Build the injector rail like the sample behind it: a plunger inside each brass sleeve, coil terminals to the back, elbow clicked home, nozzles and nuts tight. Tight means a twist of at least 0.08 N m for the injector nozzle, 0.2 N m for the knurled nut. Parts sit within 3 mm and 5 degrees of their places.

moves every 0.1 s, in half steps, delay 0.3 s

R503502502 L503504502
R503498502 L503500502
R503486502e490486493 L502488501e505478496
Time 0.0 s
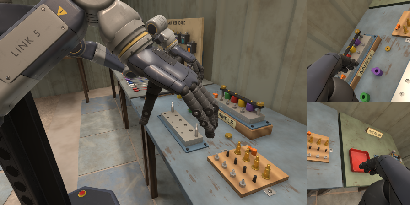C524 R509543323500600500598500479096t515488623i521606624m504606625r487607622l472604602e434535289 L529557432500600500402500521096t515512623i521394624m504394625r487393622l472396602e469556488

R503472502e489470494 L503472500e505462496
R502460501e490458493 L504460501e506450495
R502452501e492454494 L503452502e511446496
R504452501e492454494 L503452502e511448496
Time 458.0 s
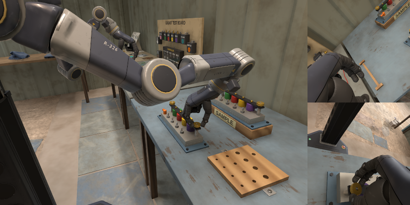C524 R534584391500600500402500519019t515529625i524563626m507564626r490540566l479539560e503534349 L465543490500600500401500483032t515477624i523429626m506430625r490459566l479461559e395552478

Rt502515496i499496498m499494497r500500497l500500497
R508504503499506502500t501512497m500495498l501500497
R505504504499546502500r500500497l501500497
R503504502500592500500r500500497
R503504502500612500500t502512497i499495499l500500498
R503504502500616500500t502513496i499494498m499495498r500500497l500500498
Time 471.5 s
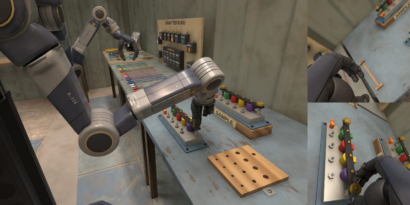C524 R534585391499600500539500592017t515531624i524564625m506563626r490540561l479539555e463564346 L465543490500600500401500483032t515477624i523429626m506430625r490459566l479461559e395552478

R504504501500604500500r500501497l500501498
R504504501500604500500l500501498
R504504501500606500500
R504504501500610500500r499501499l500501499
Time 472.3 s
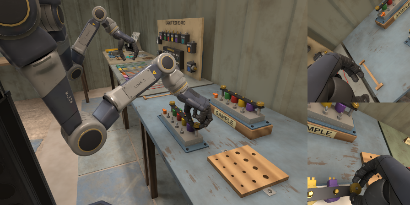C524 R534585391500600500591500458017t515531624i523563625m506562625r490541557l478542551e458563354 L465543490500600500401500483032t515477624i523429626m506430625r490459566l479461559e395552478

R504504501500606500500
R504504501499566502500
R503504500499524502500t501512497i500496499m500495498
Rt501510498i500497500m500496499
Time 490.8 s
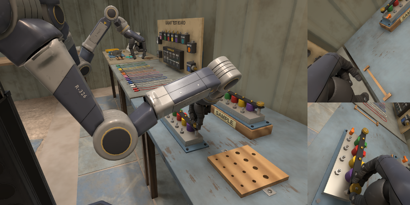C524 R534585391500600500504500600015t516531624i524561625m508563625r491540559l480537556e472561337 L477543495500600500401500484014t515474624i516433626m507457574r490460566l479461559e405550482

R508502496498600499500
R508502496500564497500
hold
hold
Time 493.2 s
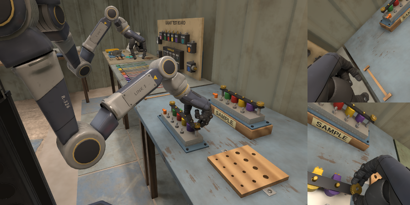C524 R534585392500600501600500506014t509532623i525559625m508564626r491540558l479537555e458565340 L477543496500600500401500484014t515474624i516433626m507457574r490460566l479461559e406550482

hold
R506502492497502500500
hold
hold
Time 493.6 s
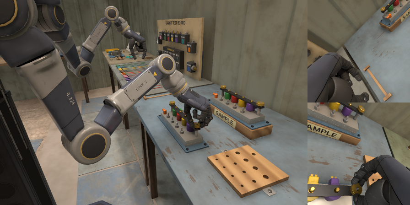C524 R534585392500600501599500486014t508533623i525559625m508564625r491540558l479537555e460565342 L477543496500600500401500484014t515474624i516433626m507457574r490460566l479461559e406550482

R503504492496526502500
R503504492496548502500
R503502492497538500500
hold
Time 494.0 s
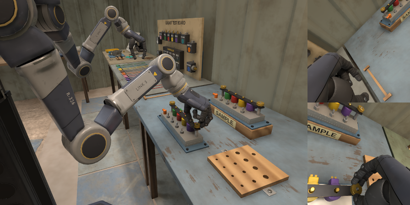C524 R534585392500600501599500484014t508533623i525559625m508563625r491540558l479537555e461564343 L477543496500600500401500484014t515474624i516433626m507457574r490460566l479461559e406550482

hold
hold
R503504492498528503500
R502504491498548503500
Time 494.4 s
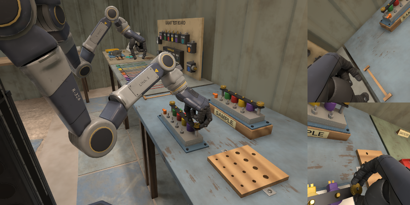C524 R534585392501600501593500464013t507533623i525558624m508564625r491540558l479537555e463563346 L478543496500600500401500484014t515474624i516433626m507457574r490460566l479461559e406550482

R502502491496536502500
R500502493496516502500
hold
hold
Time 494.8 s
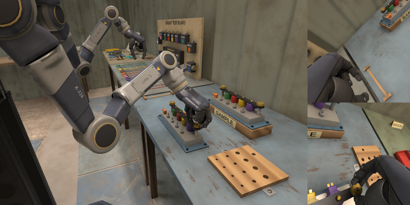C524 R534585392501600502585500447013t506533623i525558624m508564625r491540558l479537555e466562350 L478543496500600500401500484014t515474624i516433626m507457574r490460566l479461559e406550482

R500504493496528502500
R499502492498548503500
R499502492498536503500
hold
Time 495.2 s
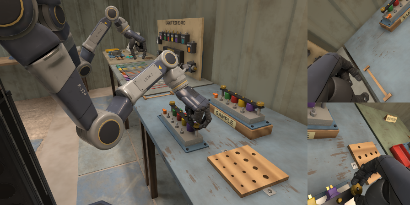C524 R534585392501600501582500442013t506533623i525558624m508564625r491540558l479537555e468561351 L478543496500600500401500484014t515474624i516433626m507457574r490460566l479461559e406550482

R498502493496506502500
hold
hold
R500504500498524503500e510494507
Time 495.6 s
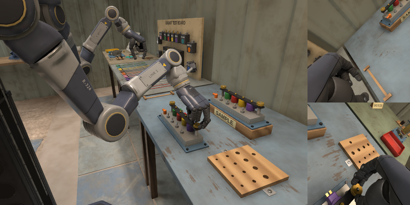C524 R534585391501600501568500427013t506533623i525559624m508562625r491540558l479537555e470559354 L478543496500600500401500484014t515474624i516433626m507457574r490460566l479461559e406550482

R500504500498546503500
R500502500498536503500
hold
hold
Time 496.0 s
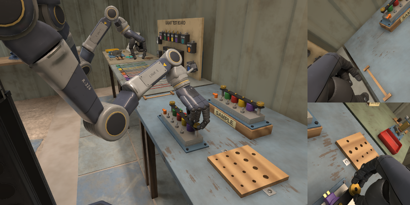C524 R534585391501600501558500419012t507533623i524559625m508560624r491540558l479537555e473557357 L477543495500600500401500484014t515474624i516433626m507457574r490460566l479461559e406550482

hold
R503502502500518500500e485500521
R505502504500538500500e472490554
R502502504499538502500e470488557
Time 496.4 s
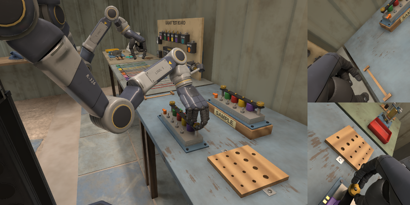C524 R534585390500600500549500413011t506533623i525560625m507559624r491540558l479537555e474556359 L478543495500600500401500484014t515474624i516433626m507457574r490460566l479461559e406550482

R502502504499520502500
hold
hold
R506502505500492500500t512521493i498488496m499491496
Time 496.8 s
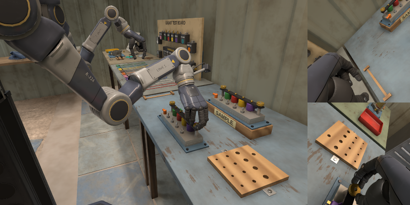C524 R533585390499600500529500404008t505536622i524560625m507557623r491540558l479537555e471553369 L477543495500600500401500484014t515474624i516433626m507457574r490460566l479461559e406550482

R508502506500484500500t505509498i499495499m500496499
R508502506500478500500t500499500i500501500m500501500
R508502506500476500500t500498500i499502500m500502500
R508502506500480500500t500498499i500503499m500503499
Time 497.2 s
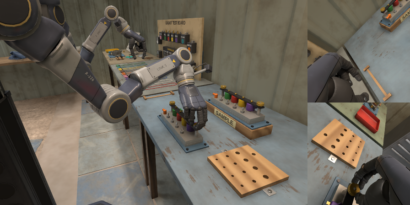C524 R533585390499600500532500405008t506535622i525560625m507557623r491540558l479537555e470554368 L477543495500600500401500484014t515474624i516433626m507457574r490460566l479461559e406550482

R508500506501486498500t500497500i500503500m500504500
R506492505500508500500t504489501i500510500m500512501r500500502l500501501
R505482504500532500500t508487501m500514501r500500504e493486532
R500472510500520500500t509491501i499506500m499510501r500499504l500502503e480488537
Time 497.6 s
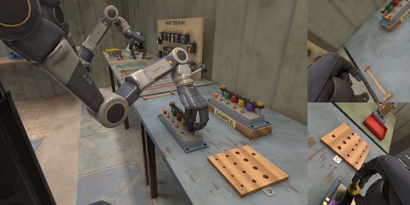C524 R534585391500600500544500410015t505532622i524564625m507560623r491540558l479537555e468556366 L477543495500600500401500484014t515474624i516433626m507457574r490460566l479461559e406550482

R493462522500484500500t506497501m499503501r500500502e465502521
R489466534500446500500r500500502l500501503e456518495
R487484548499420502500r500500502
R484498558498406499500
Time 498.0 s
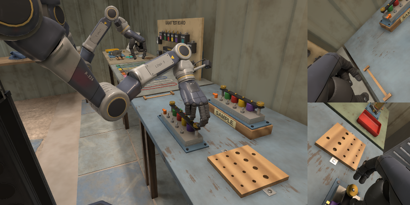C524 R533580392500600500535500406038t513520624i524573625m507573625r491539562l479538557e467552373 L478543495500600500401500484014t515474624i516433626m507457574r490460566l479461559e406550482

R482502561500400500500r499500502
R482502561500398500500
R484504563500400500500 L504502501
R482504561500400500500r500501501
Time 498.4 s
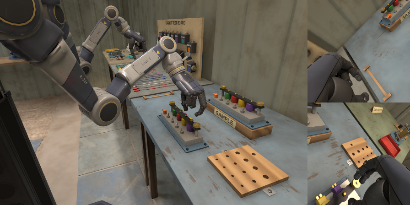C524 R530576403500600500582500443037t514521624i523572625m506572625r491539564l479539560e460558366 L477543495500600500401500484014t515474624i516433626m507457574r490460566l479461559e406550482

R483504560502400501500
R485504561502398501500
R484504563500398500500
R484504563500400500500
